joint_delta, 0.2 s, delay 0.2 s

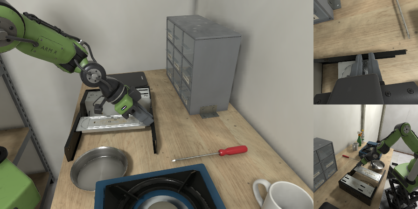R joints -62 45 30 99 42 0 20, 230 510 938, 46 44 -77, 68 -73 -1, 13. Torso joints 192. Camera 563 84 1335, -48 69 -54, 83 56 -2

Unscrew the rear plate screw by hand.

R409554474375643607616500
